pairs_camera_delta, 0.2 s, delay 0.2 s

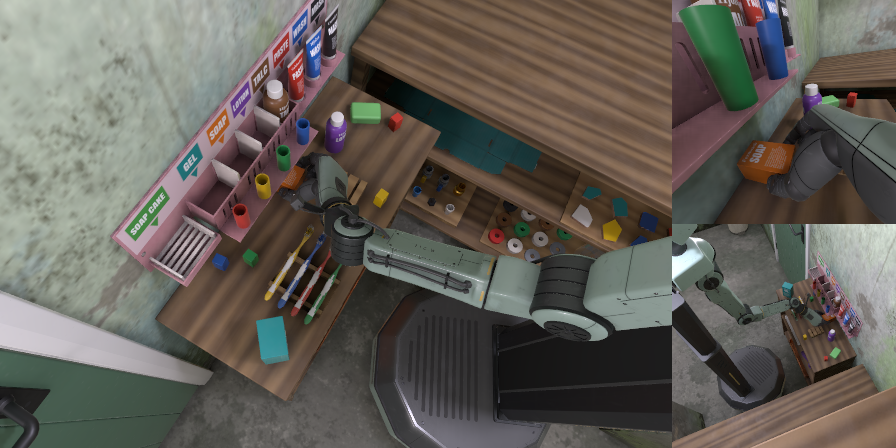R -91 -96 975, -69 -4 73, 42 -84 35, 30, tips 20 22 149, 20 90 150, 8 53 79, -14 50 71. Camera 1654, 7 -36 -93

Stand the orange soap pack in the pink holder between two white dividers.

position x=+1 y=-5 z=-13 rotation rx=-0.1 ry=+0.1 rz=+0.0 grip=-15 thumb thumb_x=+1 thumb_y=+19 thumb_z=-4 index index_x=+2 index_y=-19 index_z=-3 middle middle_x=+0 middle_y=+1 middle_z=-3 ring ring_x=+0 ring_y=+1 ring_z=-3
